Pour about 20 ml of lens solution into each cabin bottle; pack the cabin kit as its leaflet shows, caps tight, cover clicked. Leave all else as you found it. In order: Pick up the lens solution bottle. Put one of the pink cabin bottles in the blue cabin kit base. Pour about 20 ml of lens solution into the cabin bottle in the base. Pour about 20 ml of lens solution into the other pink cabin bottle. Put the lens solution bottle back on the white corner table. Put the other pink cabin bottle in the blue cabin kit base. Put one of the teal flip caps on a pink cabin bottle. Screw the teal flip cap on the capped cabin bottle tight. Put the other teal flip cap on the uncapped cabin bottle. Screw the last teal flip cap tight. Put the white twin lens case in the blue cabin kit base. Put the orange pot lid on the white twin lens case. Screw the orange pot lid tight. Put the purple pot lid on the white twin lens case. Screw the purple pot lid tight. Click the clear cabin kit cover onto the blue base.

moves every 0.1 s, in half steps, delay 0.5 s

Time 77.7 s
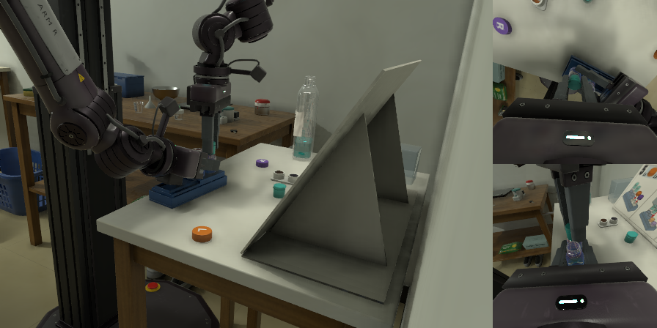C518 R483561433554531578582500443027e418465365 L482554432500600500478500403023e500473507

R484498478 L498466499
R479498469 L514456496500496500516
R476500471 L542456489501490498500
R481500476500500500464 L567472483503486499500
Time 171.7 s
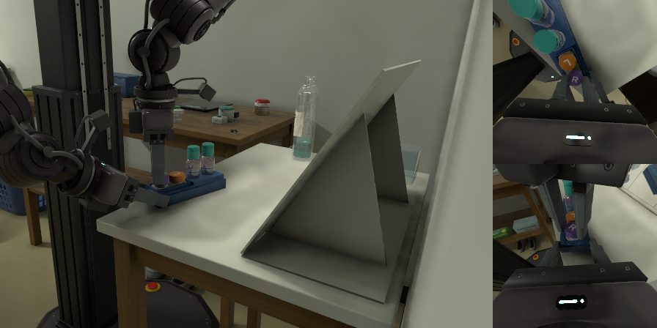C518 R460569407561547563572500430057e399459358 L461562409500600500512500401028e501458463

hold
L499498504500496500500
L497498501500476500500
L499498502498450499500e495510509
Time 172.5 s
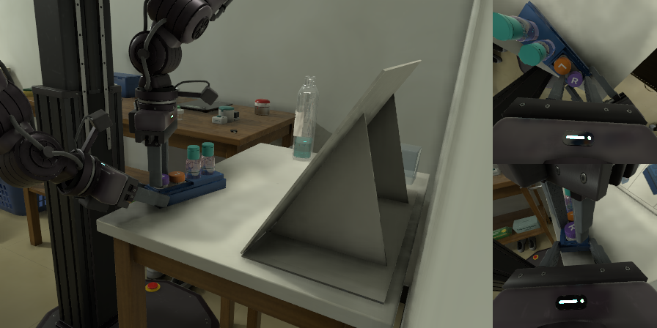C518 R460569407561547563572500430057e399459358 L461563409500600500505500400037e501457462

L502500501498396499500
L501500503500398500500
L502498501500416500500e481520523
L501498503498438499463
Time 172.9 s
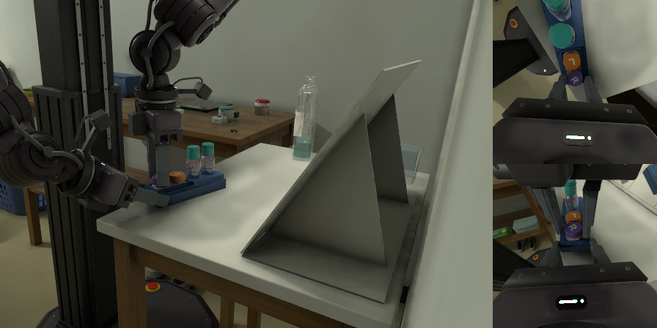C518 R460569407561547563572500430057e399459358 L462562409500600500567500426037e499463468

L499498502498466499500
hold
hold
L501500503
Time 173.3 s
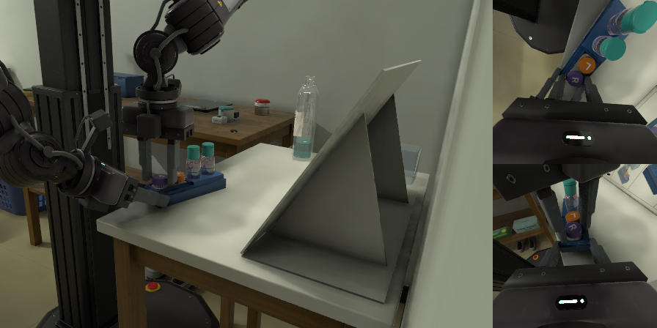C518 R460569407561547563572500430057e399459358 L462562409500600500599500485037e495468475

hold
L499500502500504500500
L499500502500524500500
L499500502500550500500
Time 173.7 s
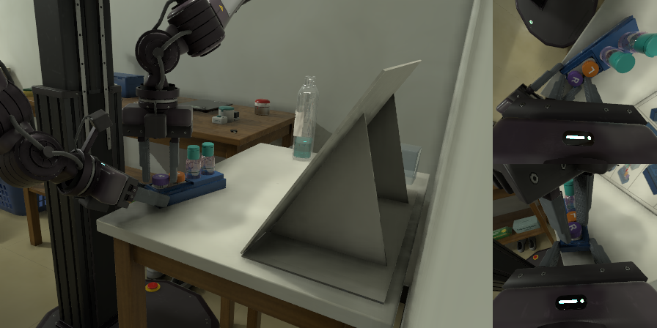C518 R460569407561547563572500430057e399459358 L462562409500600500600500507029e493470478

L497500501500578500500
L497500503501598498500
L497500503501604498500
L499500504500604500500e521466459
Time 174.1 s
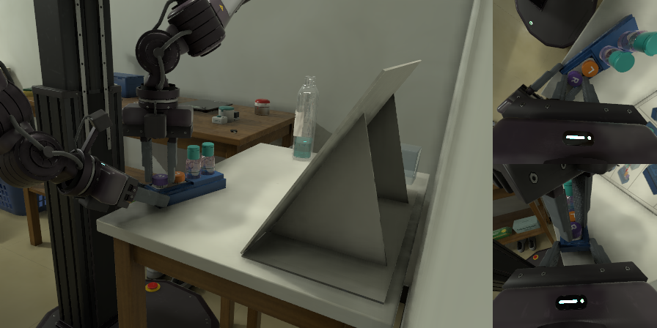C518 R460569407561547563572500430057e399459358 L462562409500600500600500503028e493470478

L499500504500606500500
L498500506500602500500
L498500506500584500500
L499500504500562500510
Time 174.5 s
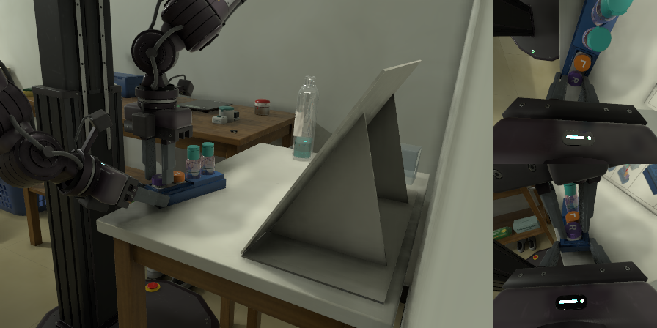C518 R460569407561547563572500430057e399459358 L462562409500600500582500443028e497466472

L499500504500534500509
hold
hold
L499498502500496500500
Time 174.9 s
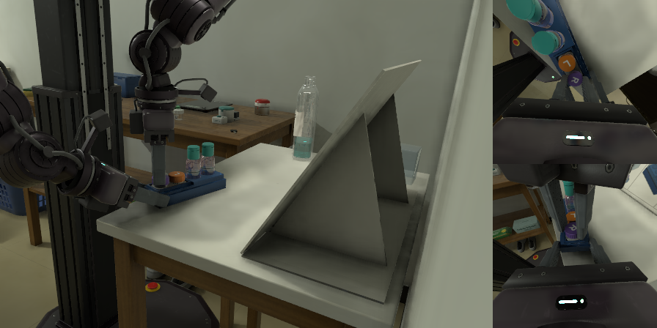C518 R460569407561547563572500430057e399459358 L462562409500600500518500402028e501459464

L500498500498476499500
L500500500498450499500
L500500500500422500500
L500498500500404500500e486526523
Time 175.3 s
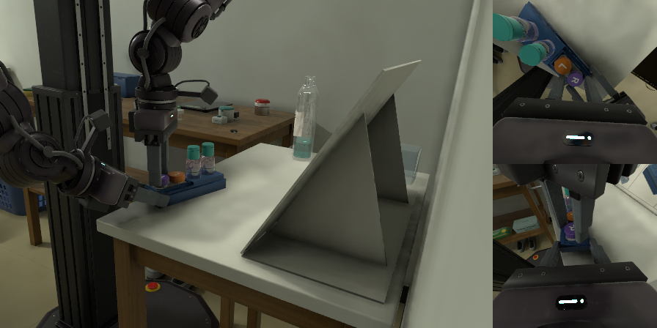C518 R460569407561547563572500430057e399459358 L462562410500600500496500400038e502456462

L500498500500396500500
L502500501498394499500
L502500501498394499500
L503498503500398500500
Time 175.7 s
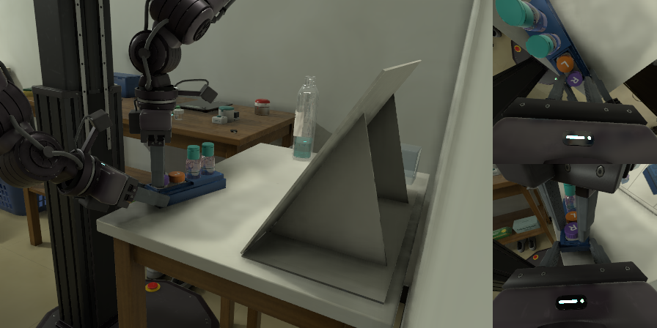C518 R460569407561547563572500430057e399459358 L462562409500600500533500406037e500460465

L501498503500416500500
L501500503500438500463e484512516
L500500500498468499500
L500500500498490499500
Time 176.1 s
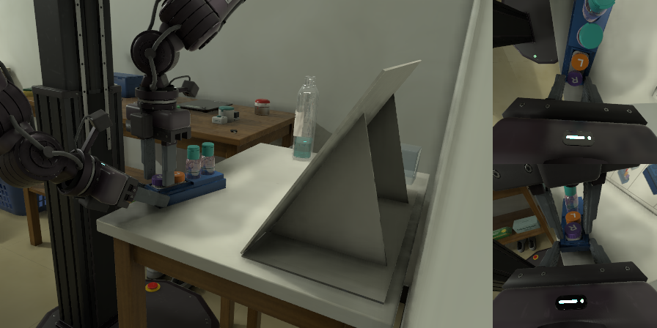C518 R460569407561547563572500430057e399459358 L462562409500600500591500459037e497466473

hold
hold
hold
hold
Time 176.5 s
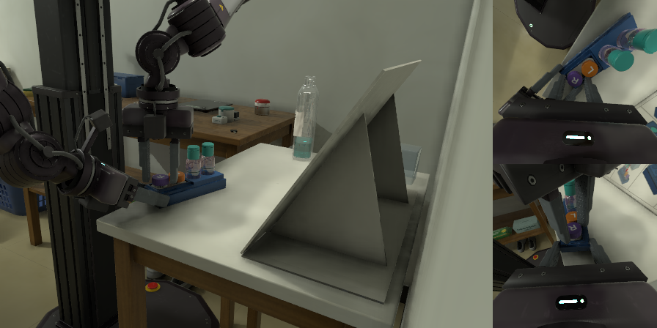C518 R460569407561547563572500430057e399459358 L462562409500600500600500505037e493470477

hold
L499498502500526500500
L499498504500554500500
L497498503500578500500
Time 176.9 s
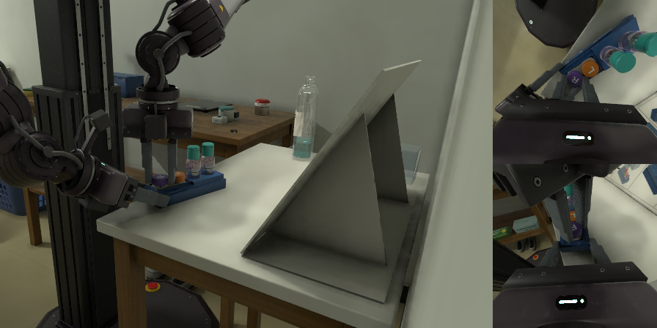C518 R460569407561547563572500430057e399459358 L462562409500600500600500507029e493470477

L497500503500596500500
L497500503501604498500
L499498504501604498500
L499498504500604500500e517464457
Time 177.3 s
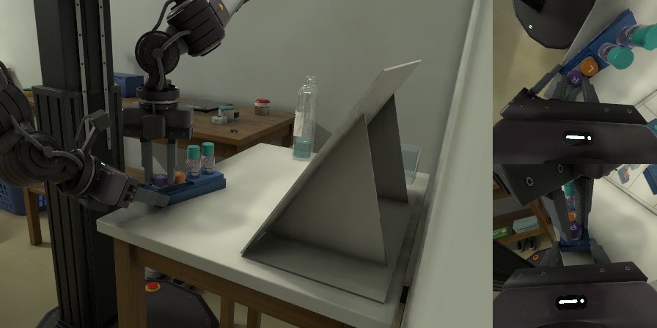C518 R460569407561547563572500430057e399459358 L462562409500600500600500493029e494469477

L499498504502602501500
L501498504500586500500
L499500504500562500510
L499500504500534500509
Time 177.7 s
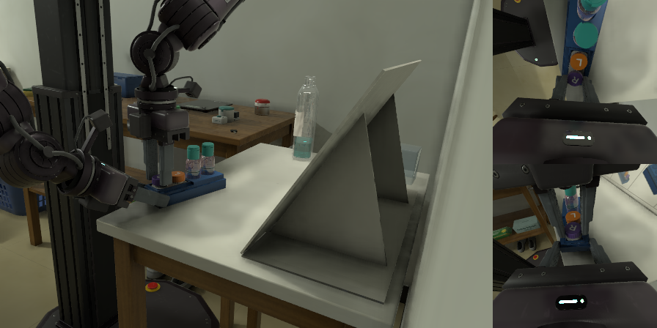C518 R460569407561547563572500430057e399459358 L462563409501600500561499421029e499462468

hold
hold
L499498502500494500500
L499498502500474500500
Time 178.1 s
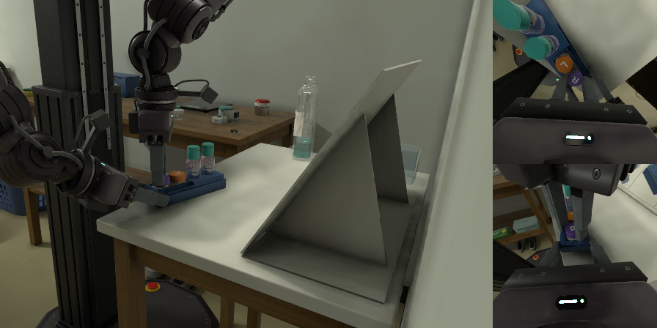C518 R460569407561547563572500430057e399459358 L462563409501600500501500400029e501456461

L500498500498450499500
L500500500498424499500
L500500500500404500500
L500498500500396500500
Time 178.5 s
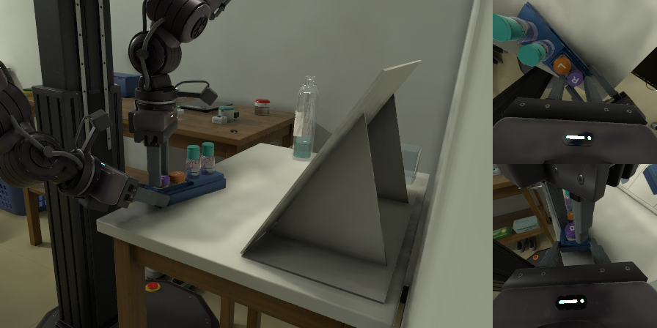C518 R460569407561547563572500430057e399459358 L462563409500600500496500400038e502456461

L502500501500394500500e483528530
L501500503498394499500
L503500503498398499500
L501498503500416500500
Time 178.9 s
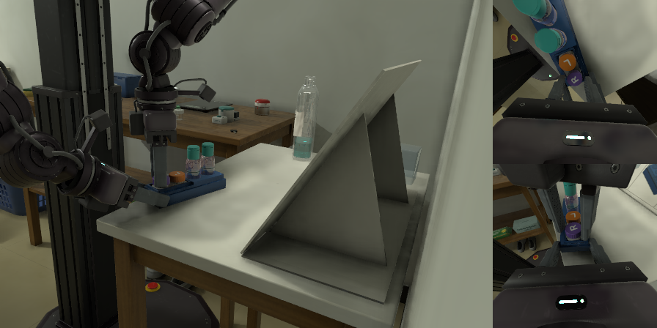C518 R460569407561547563572500430057e399459358 L462563409500600500550500414038e499461467

L501498503500438500463
L500500500498466499500
hold
hold
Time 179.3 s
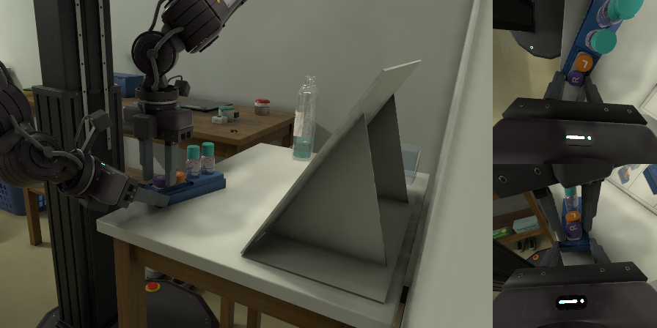C518 R460569407561547563572500430057e399459358 L462563409500600500595500468038e496466472

hold
hold
L499498502500504500500
L499498504500524500500
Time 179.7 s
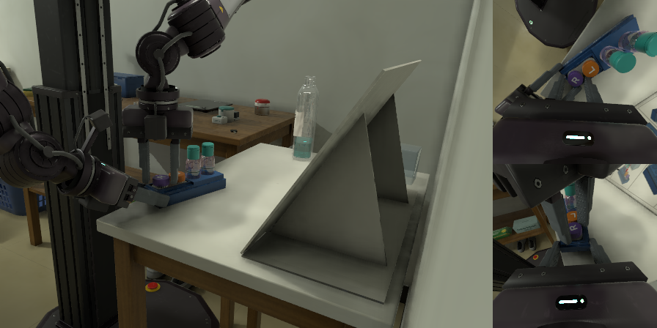C518 R460569407561547563572500430057e399459358 L462563409500600500600500507037e493470478

L499498502500550500500e515482474
L497498501500576500500
L497498503500592500500
L497500503500600500500
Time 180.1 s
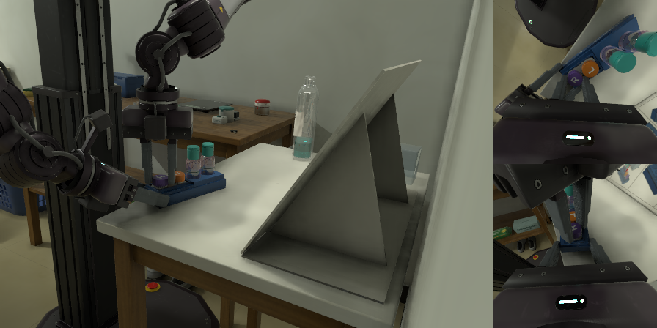C518 R460569407561547563572500430057e399459358 L462563409500600500600500506029e493470478

L497500503500602500500
L499498504502602501500
L501498504501598498500e514466460
L501498504501586498500
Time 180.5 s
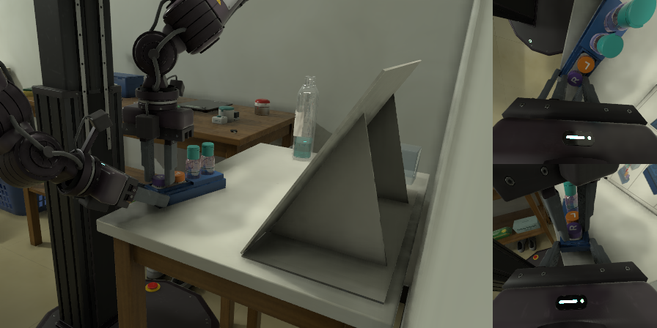C518 R460569407561547563572500430057e399459358 L462563409500600500589499453029e497466472

L501498504500570500500
L499498504500552500500
L499498504500536500500
L499498504500526500500
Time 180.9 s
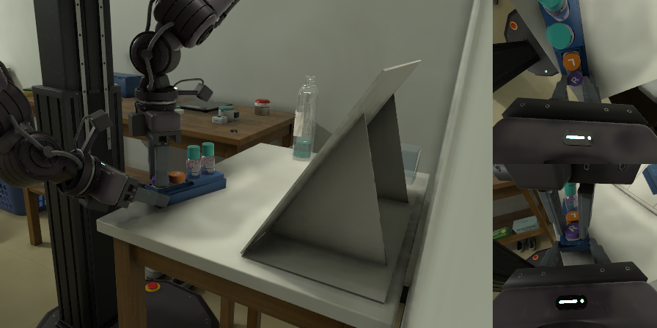C518 R461569407562547563571500430057e399459358 L461563409500600500531500405029e501459464

L499498502500520500500
hold
hold
R499500504500496500517 L499500502498502499510
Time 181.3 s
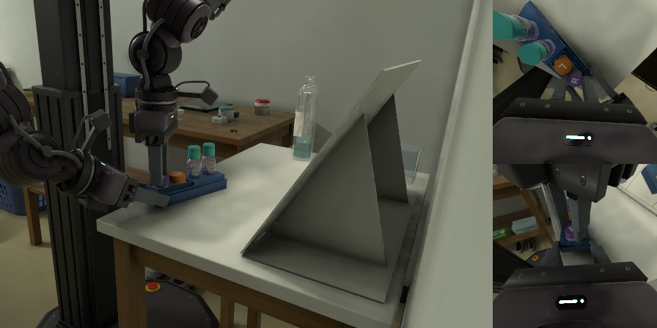C518 R461569407562547562571500429057e399459358 L462563410501600500494500400029e502456461

hold
hold
L499498502500504500500
hold
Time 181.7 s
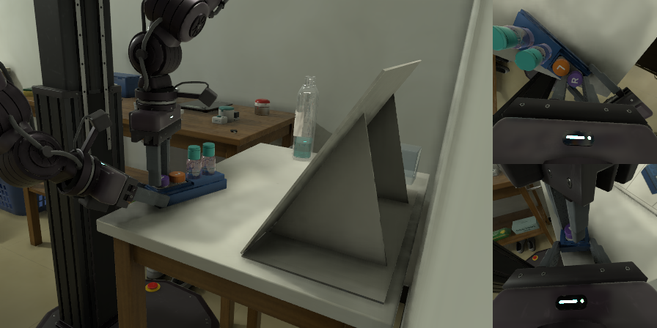C518 R461569407562547562571500429057e399459358 L462563410500600501484501401029e502455460

hold
R498496499500500500500 L499496504
R487488489 L501478504
R472478476 L501456504
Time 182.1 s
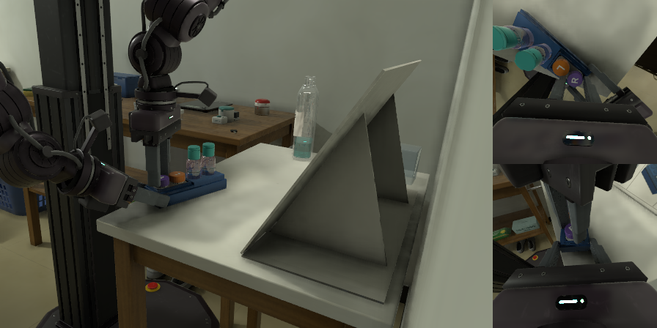C518 R460569407562547563571500430066e399459358 L462563410501600500483500401039e502455460

R462466463 L506432513
R456458457 L514418526500500500540
R465462467 L536434548500500500540
R479470480 L556458566500500500540e569472551
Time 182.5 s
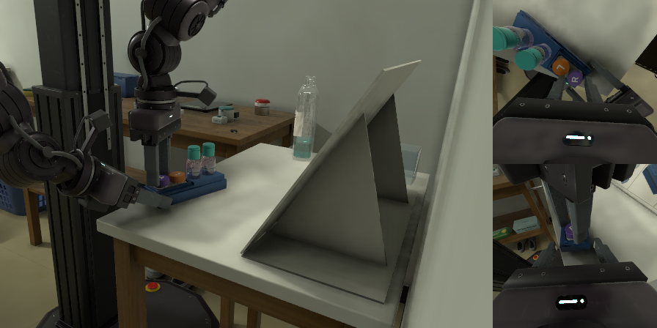C518 R460569407561547563572500430074e399459358 L461562410501600500482500402039e502454460

R492482493 L571482571500500500540e566472561
L580496570500500500540
L583502565499504496535
L585502559495508490500
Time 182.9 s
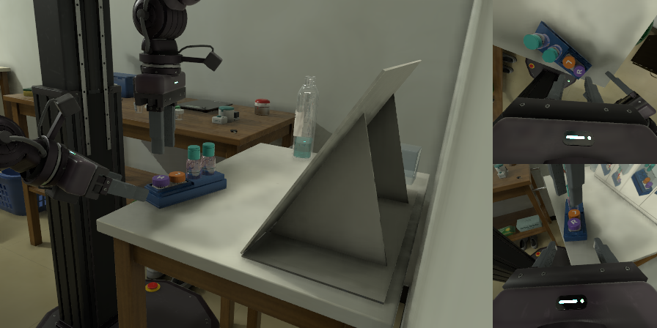C518 R451561398561548563572500430074e393451352 L464547413501600500482500402039e510450462

L587500554492512487500
L592498553493514485500
L592496551493514485500
L593494549493514485500e527454562
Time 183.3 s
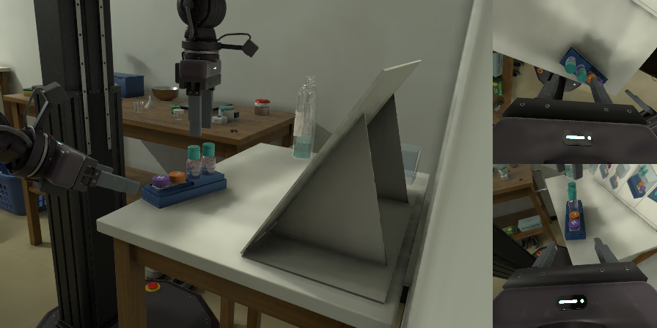C518 R450558397561547563572500430074e391447350 L483543430502600499481499402076e528443480

L594492547493514485500e524448559
L595490544493512483500e514462570
L595490544493512483500e502476585
L595488544495514483500e493484593
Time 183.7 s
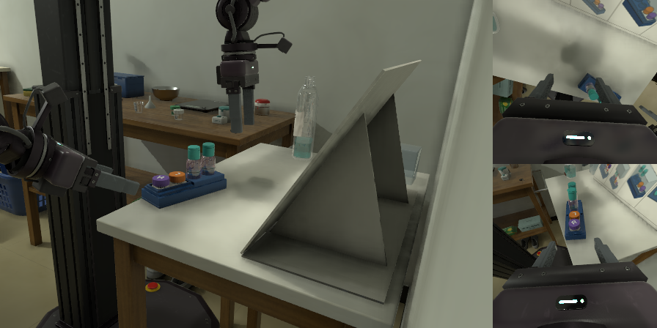C518 R450558396561547563572500430074e391447350 L501543440511599493472497404082e535437492

L598484542495514483500e486486588
L596484542493512483500e485480580
L597484538494512481500e483482568
L597486538496512482500e481490555
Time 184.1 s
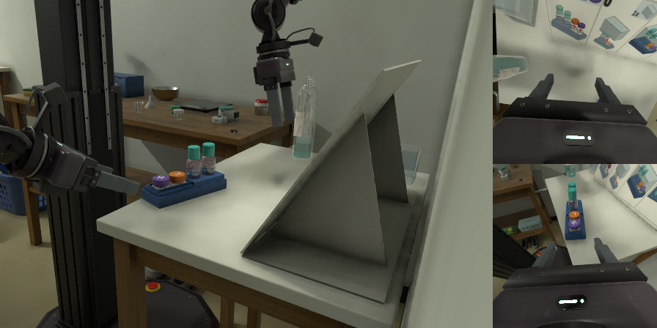C518 R450558396561547563572500430074e391447350 L522542449523596487462496408082e540427507

L596492535498508489500
L594502528498506493500
L583526516
L566546506
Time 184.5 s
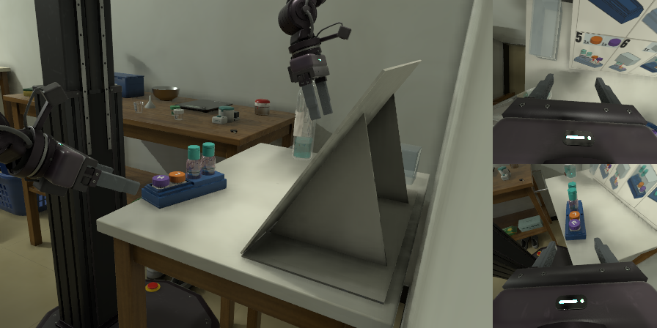C518 R450558397561547563572500430074e391447350 L544538458533592480453498412082e538423527

L539542497
L517528493
L506516496
L500506500
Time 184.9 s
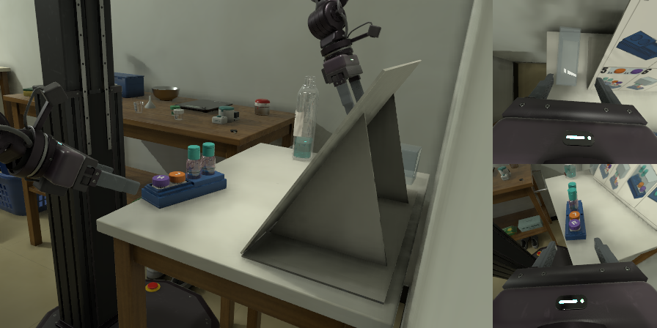C518 R450558397561547563572500430074e391447350 L566538465539589476447500415082e535420535

hold
hold
L500500500
hold
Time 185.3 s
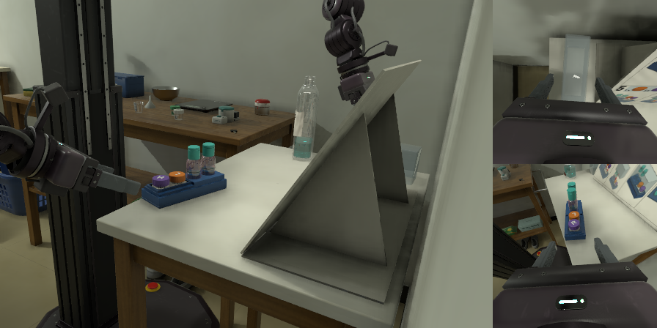C518 R450558396561547563572500430074e391447350 L574547464539589476447500415082e537425529

hold
L497498501
hold
hold
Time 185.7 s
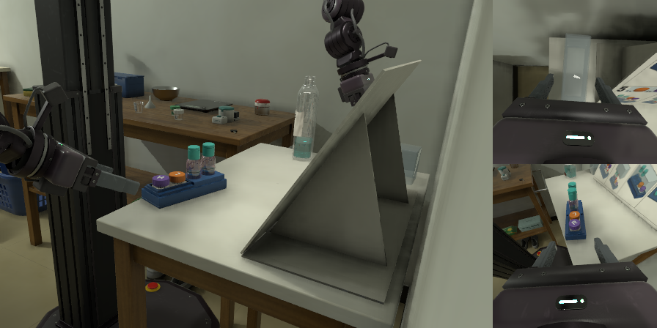C518 R450558397561547563572500430074e391447350 L574548464539589476447500415082e537426528

L503510497500500500494
L509524493
L511532491
L511534491
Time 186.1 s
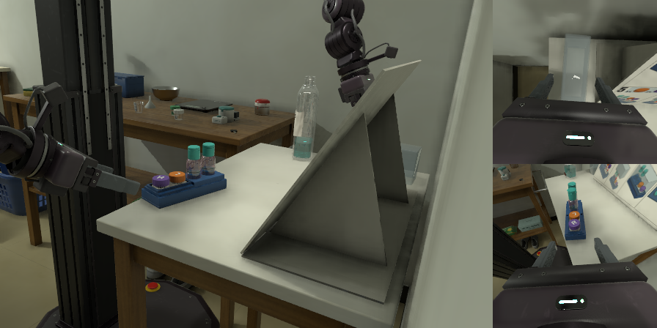C518 R450558397561547563572500430074e391447350 L574548464539589476447500415082e537426528

L511532491
L513530494
L511526493
L508518494
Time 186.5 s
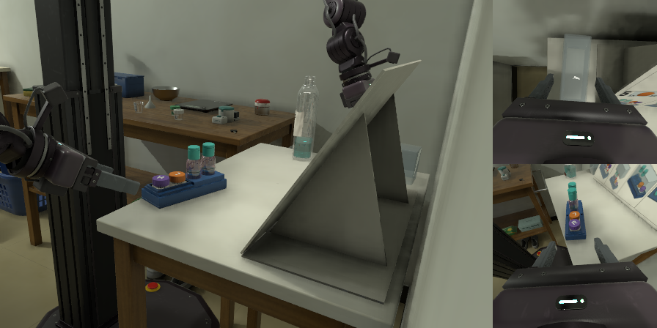C518 R450558397561547563572500430074e391447350 L576551463539589476447500415082e537428526

L503510499
hold
hold
L499498502500500500460
